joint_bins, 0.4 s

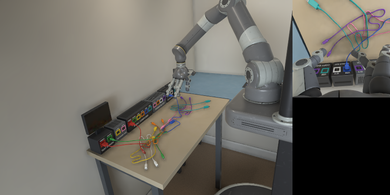R joints 47 41 35 100 -44 56 -100, 586 -197 88, 1 1 -100, 8 100 2, 77, tips 0 -59 176, 30 122 160, 0 42 178, -30 124 157. Torso joints 746. Base. Camera -143 940 653, 63 -67 -40, -76 -64 -13

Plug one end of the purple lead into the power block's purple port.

130 127 123 128 134 125 146 72 128 138 128 128 128 128 128 116 128 128 128 128 128 128 128 128
